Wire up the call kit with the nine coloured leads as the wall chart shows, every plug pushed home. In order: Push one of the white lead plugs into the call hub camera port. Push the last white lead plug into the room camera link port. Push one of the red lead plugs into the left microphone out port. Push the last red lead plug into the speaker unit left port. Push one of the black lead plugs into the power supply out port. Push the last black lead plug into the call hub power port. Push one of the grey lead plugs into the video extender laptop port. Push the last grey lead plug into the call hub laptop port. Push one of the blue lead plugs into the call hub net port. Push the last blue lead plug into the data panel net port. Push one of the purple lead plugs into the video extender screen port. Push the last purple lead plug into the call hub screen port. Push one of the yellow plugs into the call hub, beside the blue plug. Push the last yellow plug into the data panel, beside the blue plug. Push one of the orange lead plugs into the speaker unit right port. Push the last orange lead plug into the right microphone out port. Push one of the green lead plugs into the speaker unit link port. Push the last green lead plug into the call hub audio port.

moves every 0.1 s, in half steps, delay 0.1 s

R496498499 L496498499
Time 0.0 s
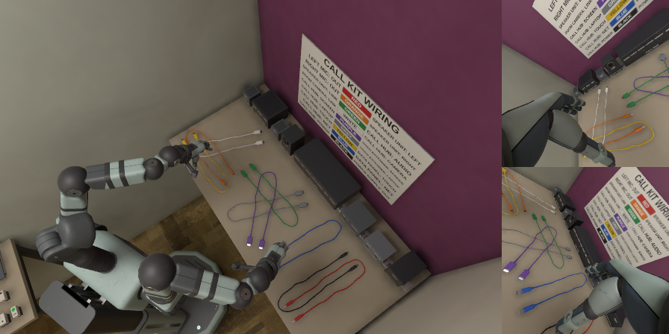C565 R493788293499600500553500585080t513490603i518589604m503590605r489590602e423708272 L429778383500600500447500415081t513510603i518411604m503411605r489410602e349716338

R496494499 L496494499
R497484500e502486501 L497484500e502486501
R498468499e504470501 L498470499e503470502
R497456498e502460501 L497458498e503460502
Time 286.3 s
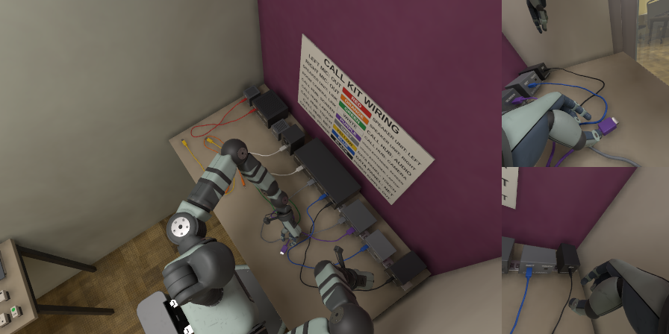C565 R566804280506598521598499480017t512519604i513560605m506537563r492534556e534701242 L507846317473586458415500553012t513479604i513445606m506463562r491466555e463749373

L499524497
L499514497
L499506497
L499502497
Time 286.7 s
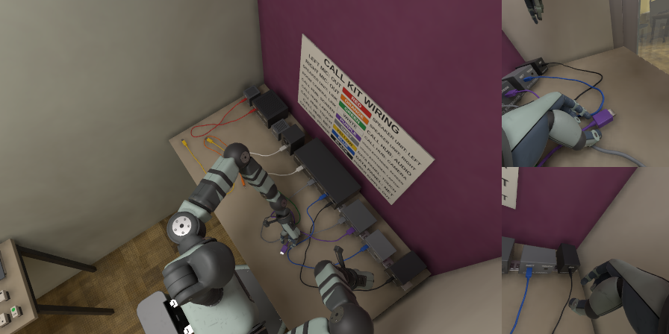C565 R566804280506598521598499480017t512519604i513560605m506537563r492534556e534701242 L506852317474586457415500552014t513479604i513442606m506463562r491466555e464754372

L498502496t499501500
L497502493
L493502488i499498500
L491502485
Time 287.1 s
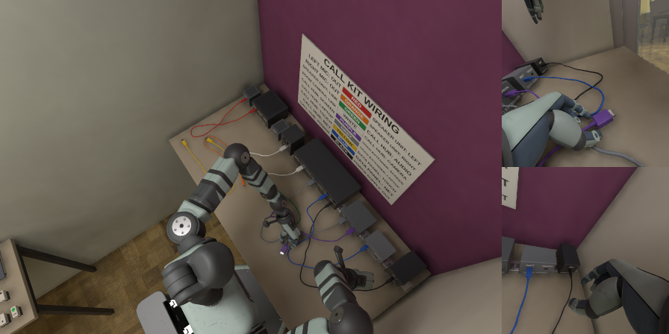C565 R566804280506598521598499480017t512519604i513560605m506537563r492534556e534701242 L507852317474587457415500552015t513480604i513442605m506463562r491466555e464754372

L490502486e497510501
L490502486
hold
hold
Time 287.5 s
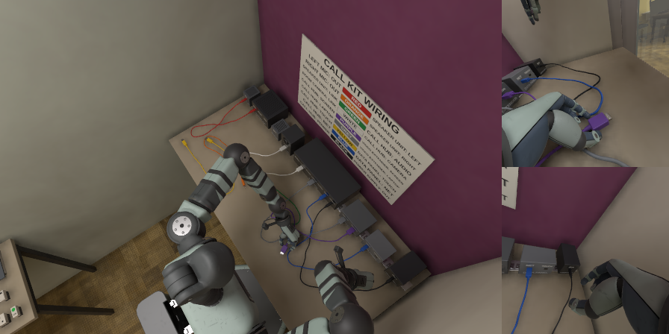C565 R566804280506598521598499480017t512519604i513560605m506537563r492534556e535700242 L506852314474587457415500552015t513480604i512441605m506463562r491466555e464754373

hold
L497500498t500497500i500503500
L495498497t500495500i500505500
hold
L498498499t500496500i501505500
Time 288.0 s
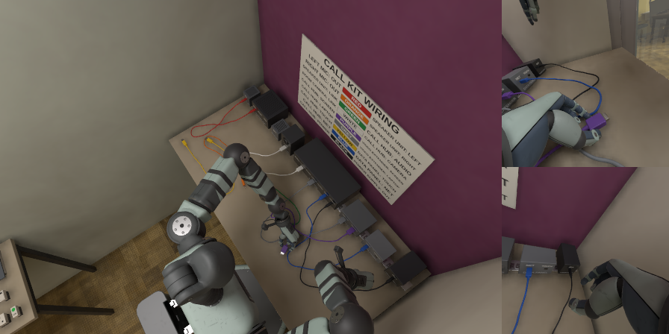C565 R566804280506598521598499480017t512519604i513560605m506537563r492534556e535701242 L505852314474586457415500552011t513477604i512444605m506463562r491466555e464754373

Lt500501500i500502500
Lt501491497i502511496m500500499
Lt502480493i504520492m500500497r500500498
Lt503473489i505526488
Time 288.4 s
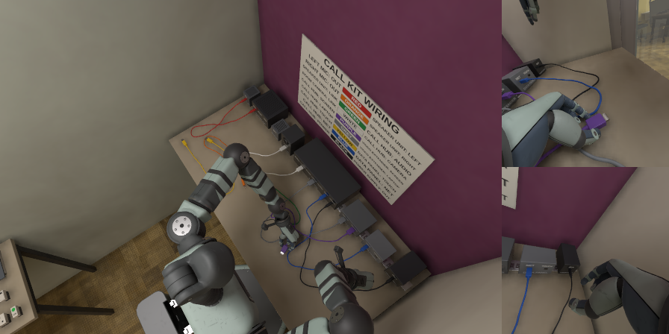C565 R566804280506598521598499480017t512519604i513560605m506537563r492534556e535700242 L505852314474586457415500552009t513476604i513447605m506463562r491466555e464754373

Li504524489m500500497r500500498
Lm500500497r500500498
Lr500500498
Lm500500497r500500498
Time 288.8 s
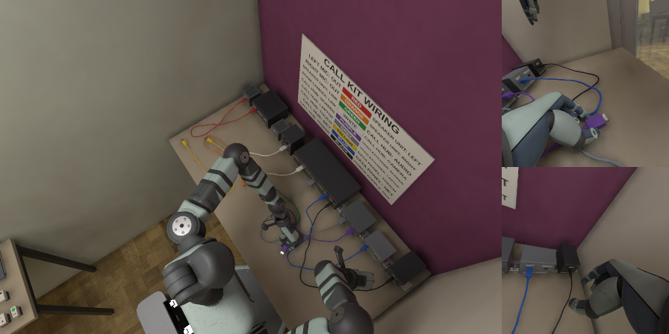C565 R566804280506598521598499480017t512519604i513560605m506537563r492534556e535700242 L505852314474587457415500552007t512475604i513448605m506463557r491466552e464754373

hold
L499500497m500500498r500500498
Lm500500498
hold
Lt504474489m500500498r500499498
hold
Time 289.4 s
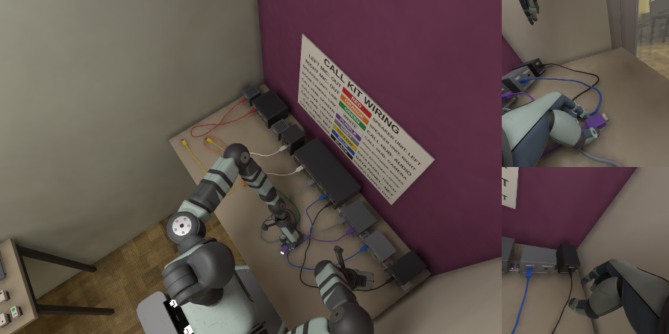C565 R566804280506598521598499480017t512519604i513560605m506537563r492534556e535700242 L505852314474586457415500552007t512475604i513448605m506463554r491466549e464754373

L498494499
L498488499
L500474500502496501500m500499499r500499499
L503454502502492501500
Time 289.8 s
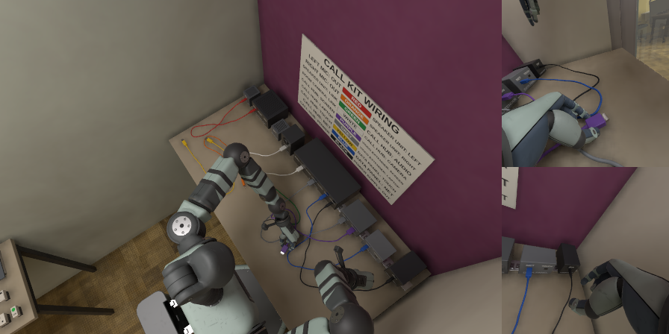C565 R566804280506598521598499480017t512519604i513560605m506537563r492534556e535700242 L505851314474586457415500552007t513475604i513447605m506463553r491465548e463753373

L512440508503480507500
L520438513506464513500
L527444520505452518500
L531456525504444519500
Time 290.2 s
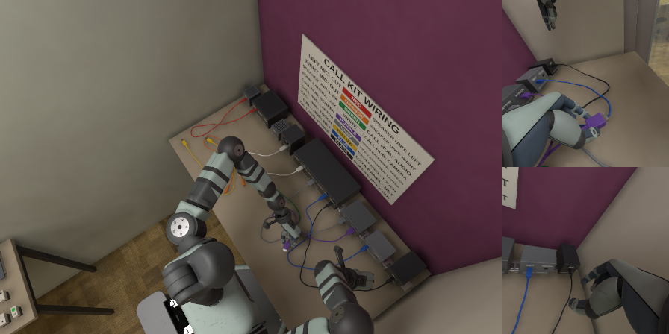C565 R566804280506598521598499480017t512519604i513560605m506537563r492534556e535700242 L508840316476586456408494538008t513475604i513447605m506462552r491464547e460744374

L532470528503440521500
L530480531501438520500
L526488534500438519500e494490501
L523494534499436516500
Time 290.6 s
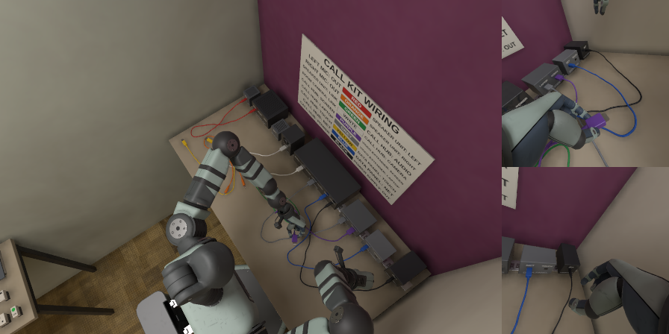C565 R566804280506598521598499480017t512519604i513560605m506537563r492534556e535700242 L515832322484584448402479495007t513475604i513447605m506462552r491464547e457736375

L518500535497436512500
L514500538496436509500
L508498543496434507500
L504498545498434503500
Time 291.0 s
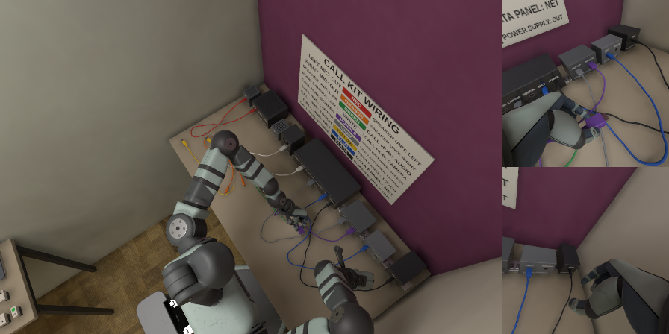C565 R566804280506598521598499480017t512519604i513560605m506537563r492534556e535700242 L520832330502582443419468451008t513475604i513447605m506462552r491464547e457736375

L498498547502434501500
L494498546504434498500
L490498548507434497500
L485500552509434497500e533498483
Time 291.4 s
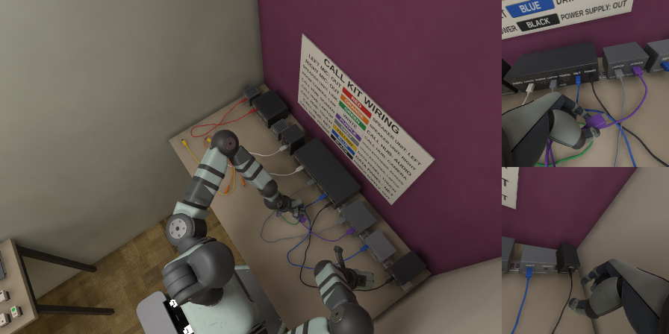C565 R566804280506598521598499480017t512519604i513560605m506537563r492534556e535700242 L521832341529582451452468418008t513475604i513447605m506462552r491464547e457735374

L482498553514436497500e544502476
L477500554516436498500
L476500556519436500500
L473500556519436503500t503473489i505526488
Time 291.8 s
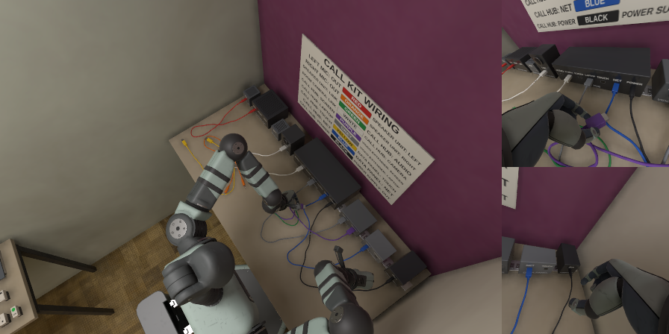C565 R566804280506598521598499480017t512519604i513560605m506537563r492534556e534701242 L518832354549584477496476403008t513475604i513447605m506462552r491464547e465735370

L473506556521438504500e579510434
L472516558523438508500e582508422
L481524555521444509500e571516424
L494530549515458507500e552526438
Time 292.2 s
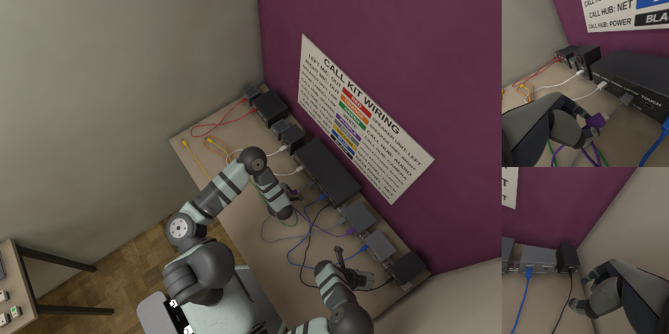C565 R566804280506598521598499480017t512519604i513560605m506537563r492534556e535700242 L513834368548586513541491409007t513475604i513447605m506462552r491464547e481736357

L509532542510474507500e534530458
L520528532505486503500
L522518521
L516508513
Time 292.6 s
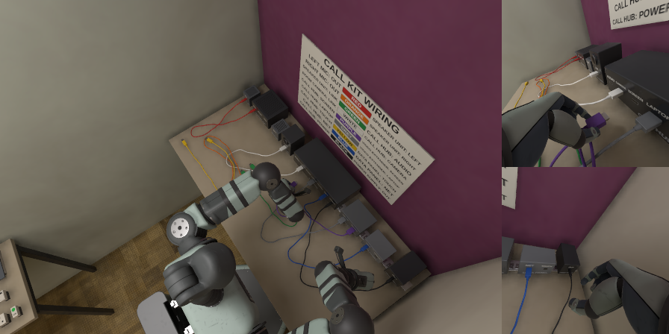C565 R566804280505598521598499480017t512519604i513560605m506537563r492534556e534700242 L514841377540587530560500420008t513475604i513448605m506462552r491464547e489742347

L506502506
L502498501
hold
hold
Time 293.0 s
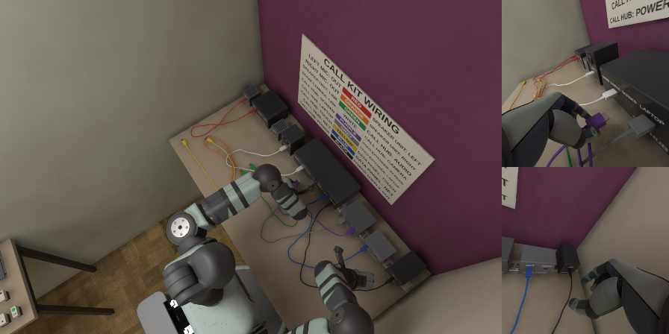C565 R566804280506598521598499480017t512519604i513560605m506537563r492534556e534701242 L517842379540587530561500420008t513475604i513448605m506462552r491464547e490744347

hold
hold
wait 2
L503500507
L511502517
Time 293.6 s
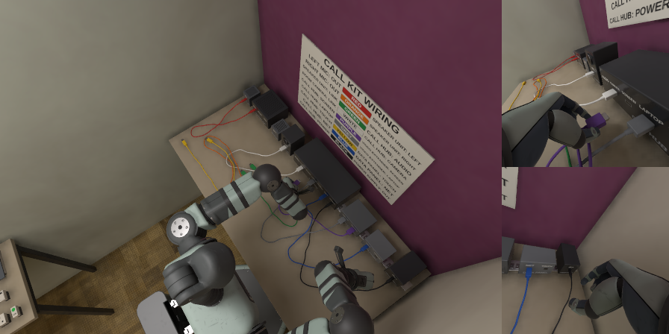C565 R566804280505598521598499480017t512519604i513560605m506537563r492534556e534701242 L517842379540587530560500420008t513475604i513448605m506462552r491464547e490744347

L520504525499502502500
L523502527
L520500520
L513500513
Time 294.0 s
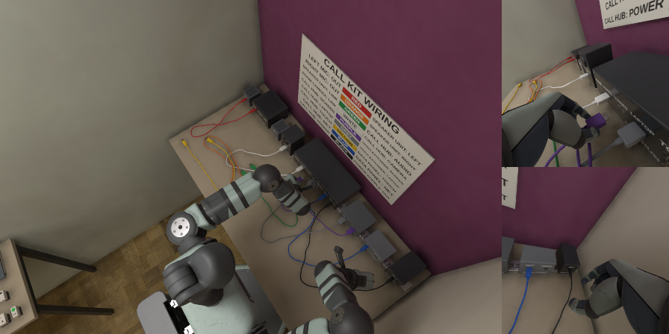C565 R566804280505598521598499480017t512519604i513560605m506537563r492534556e534701242 L521843384539587529560500420008t513475604i513448605m506462552r491464547e490745347

L506500506
L502498501
hold
hold
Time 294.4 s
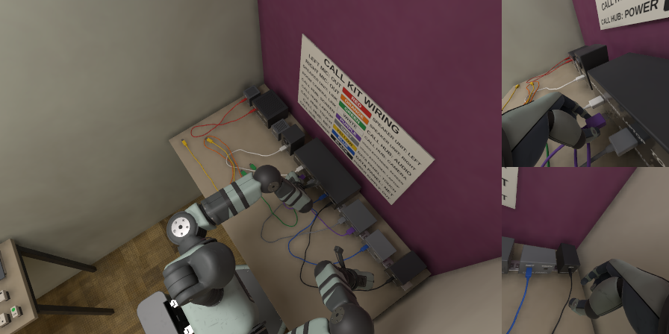C565 R566804280506598521598499480017t512519604i513560605m506537563r492534556e534701242 L524843386539587529560500420008t513475604i513448605m506462552r491464547e490746347

hold
L502498501501500498500
L507498504502500497500
L510500507
L510500507
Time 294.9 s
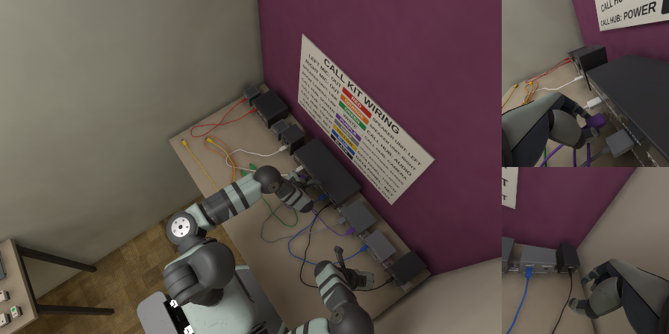C565 R566804280506598521598499480017t512519604i513560605m506537563r492534556e534701242 L525843387541586530560500420008t513475604i513448605m506462552r491464547e490746347

L510500507
L510498507501500498500
L508498503
hold
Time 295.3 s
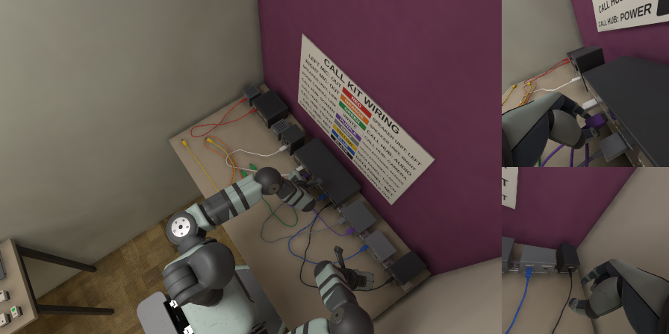C565 R566804280506598521598499480017t512519604i513560605m506537563r492534556e534701242 L527843388541586531560500420007t512475604i513448605m506462552r491464547e490748346

hold
hold
Lt505470486i506529485
L505498503t505468485i507531484
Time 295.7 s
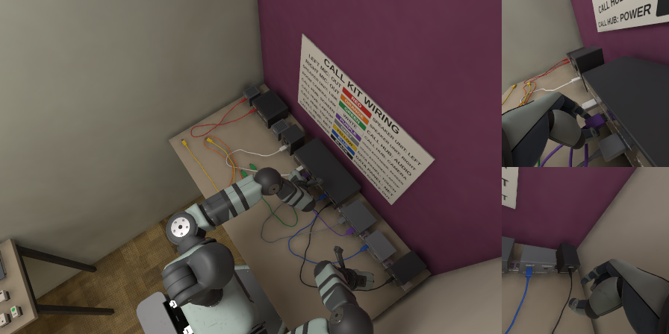C565 R566804280506598521598499480017t512519604i513560605m506537563r492534556e534701242 L527843388541586531560500420007t512475604i513447605m506462552r491464547e490748346

L509498504t505467484i507532483
L514498504
L517498506
L519496508
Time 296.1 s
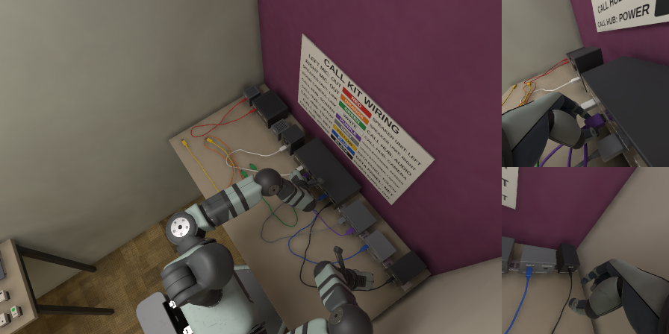C565 R566804280506598521598499480017t512519604i513560605m506537563r492534556e535701242 L528843388540586531560500420007t511474604i513447605m506462552r491464547e491749346

L522496507
L523498508
L523498508
L522498507
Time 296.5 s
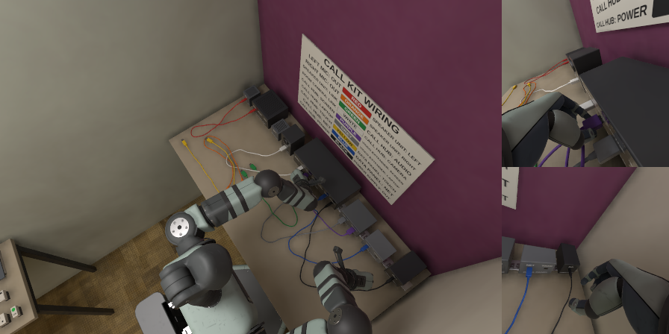C565 R565804280506598521598499480017t512519604i513560605m506537563r492534556e535701242 L529843389540587531561500421006t507473603i513446605m506462552r491464547e491749345

L520498506
Lt510469485i507535481
hold
hold
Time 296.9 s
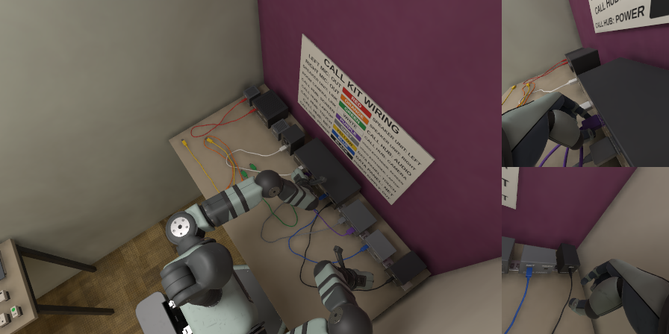C565 R566804280506598521598499480017t512519604i513560605m506537563r492534556e535701242 L530843389540587531561500421006t506472603i513446606m506462552r491464547e491750345

L512496500500502500500t510474489i506530486m500500502r500500501
L508496498499502502500t508489497i503515495m500501505r500501504
L504494498497502501500t507505501i500499499m499501506r500501505
L502494497497502501500t507509502i500495500r500501505
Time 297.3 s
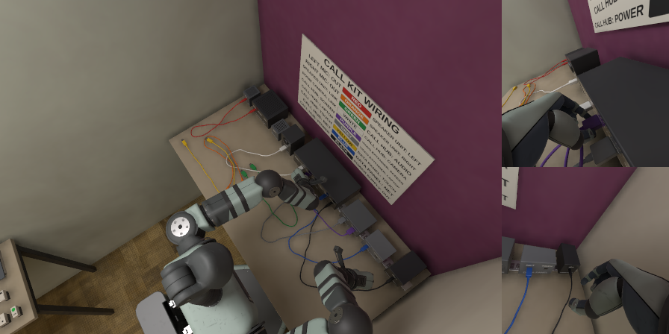C565 R566804280506598521598499480017t512519604i513560605m506537563r492534556e535701242 L530843389538587530560501420006t507473603i513445606m506463555r491464549e491750345

L499494497499502502500t506510501i500495499r500501504
L496494495498500503500m500500502r500501504
L496492495t500503501
L496492495499500502500i500500501m500500502
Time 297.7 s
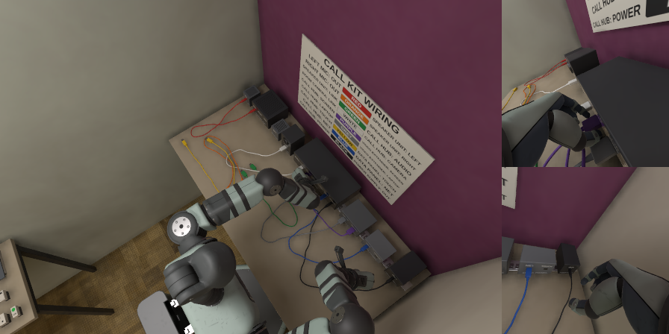C565 R566804280505598521598499480017t512519604i513560605m506537563r492534556e535701242 L530842389537589528560500420016t514480604i513440605m505463559r491466555e491748345

L488486492498500503500t499502501i500501501m500500502
L480476487t499501500i500499500m500500503
L462464485500496500500i500502500m500500502
L439456484502492497500t500499500
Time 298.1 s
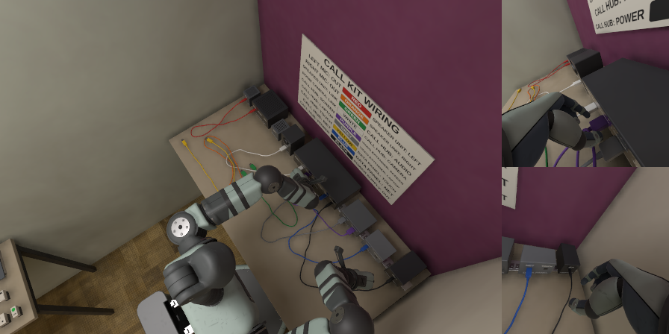C565 R566804280505598521598499480017t512519604i513560605m506537563r492534556e534700242 L527838387536589527560500420018t513482605i513439605m505463562r491466556e490744346

L417456496504484493500t500499500
L400460514504476493500
L389474531503468495500
L387486541502464497500e467482533
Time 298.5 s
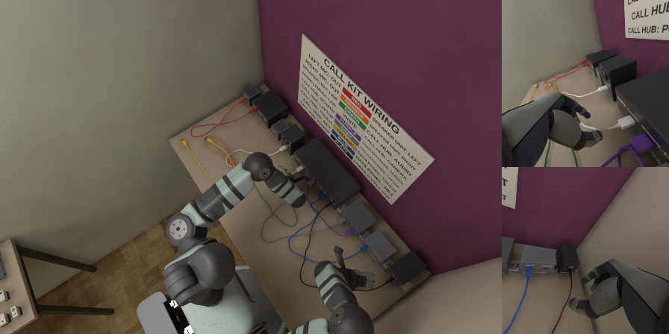C565 R566804280506598521598499480017t512519604i513560605m506537563r492534556e534700242 L508829388535587535571500429016t513481605i513441606m505463562r491466556e484733352

L385494545501462498500e466484530
L385498545500462500500
L382500545500460500500
L385500545500460500500
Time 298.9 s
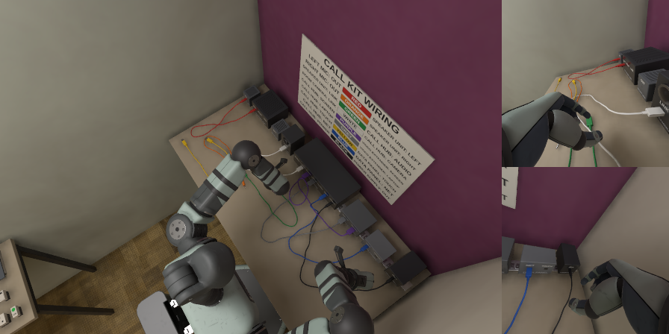C565 R566804280505598521598499480017t512519604i513560605m506537563r492534556e535701242 L483828399525586544588499453016t513481605i513441606m505463562r491466556e475729361

L385500545500462500500
L385500545500462500500
L385500545500462500500
L388498544500462500500
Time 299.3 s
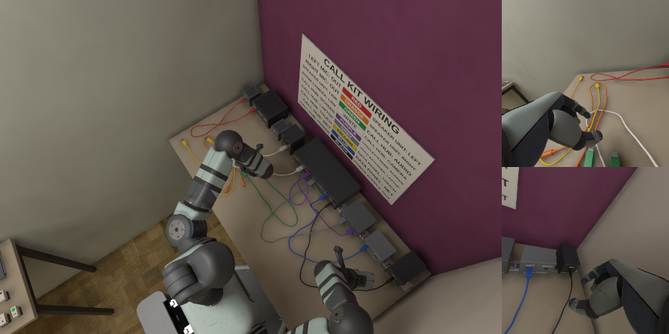C565 R566804280506598521598499480017t512519604i513560605m506537563r492534556e534701242 L457829410511586549598499480016t513481605i513441606m505463562r491466556e461729371

L387498546499462502500
L387498546499462502500
L387502546500462500500
L388504544500462500500
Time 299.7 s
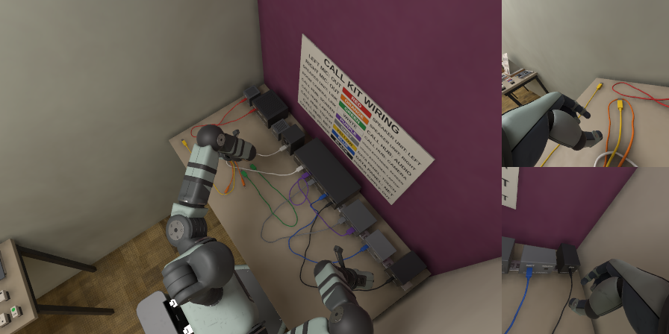C565 R566804280506598521598499480017t512519604i513560605m506537563r492534556e535701242 L432829420496587550600499509016t513481605i513441606m505463562r491466556e446730377

L389510542500464500500
L389520542500464500500
L393528543502466501500
L402534541502468501500
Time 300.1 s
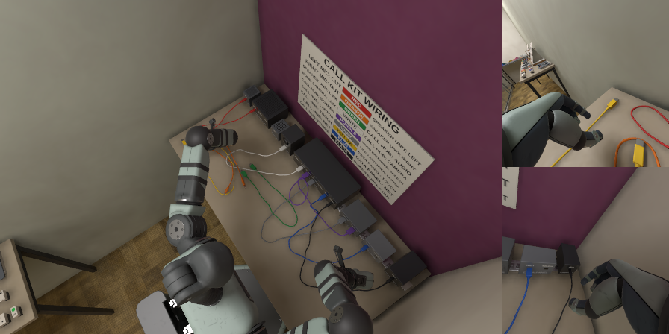C565 R566804280506598521598499480017t512519604i513560605m506537563r492534556e535701242 L407833431483587546593499537016t513481605i513441606m505463562r491466556e435737381

L424530532500474500500
L446520520500482500500
L473508509
L493500500503498499500
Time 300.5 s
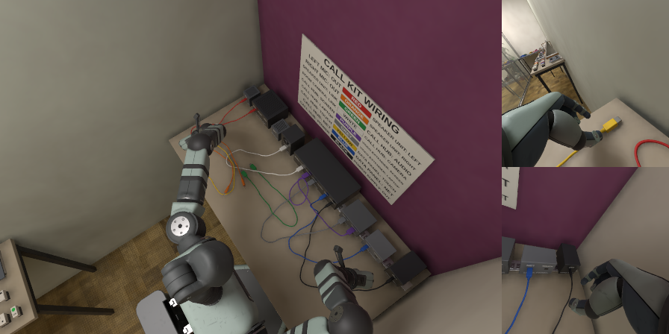C565 R566804280506598521598499480017t512519604i513560605m506537563r492534556e535701242 L392839437475587542585500552016t513481605i513441606m505463562r491466556e433752382

hold
L501498496500500500500
L499498497
hold
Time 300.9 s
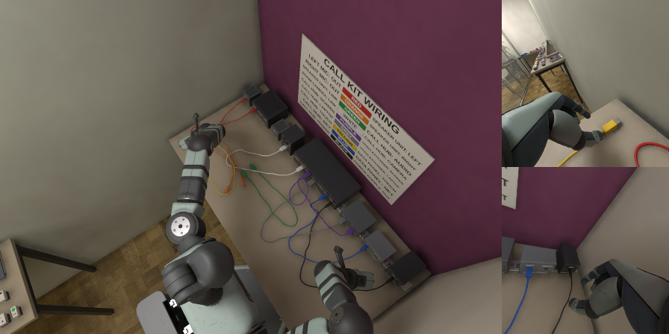C565 R566804280506598521598499480017t512519604i513560605m506537563r492534556e535701242 L392839437475587543585499552016t513481605i513441606m505463562r491466556e432753382

hold
L493508503500498500500
L483520511502496501500
L479534517501494503500
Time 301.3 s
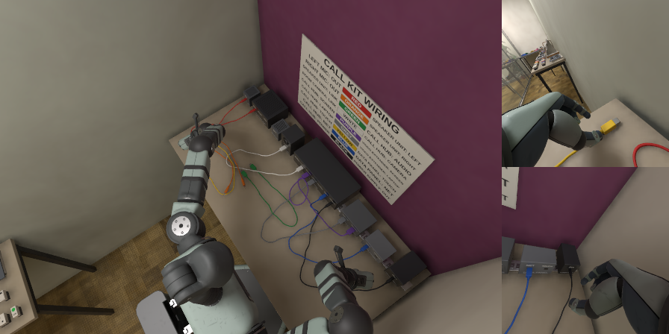C565 R566804280506598521598499480017t512519604i513560605m506537563r492534556e535701242 L391841438474587542585499553016t513481605i513441606m505463562r491466556e433755382

L480544520501494503500
L487542513500496500500
L493532503
L498518496
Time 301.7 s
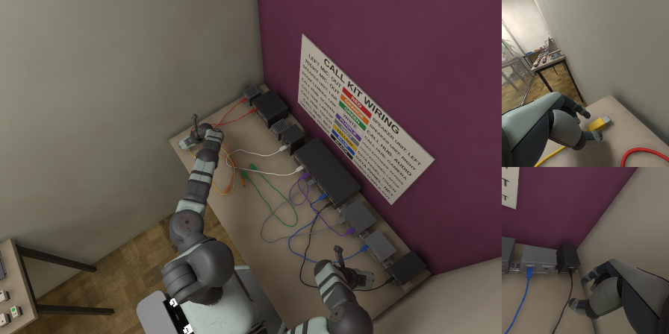C565 R566804280506598521598499480017t512519604i513560605m506537563r492534556e535701242 L387850442472587541582500557016t513481605i513441606m505463562r491466556e434773379

L499508494
L501502496
hold
hold
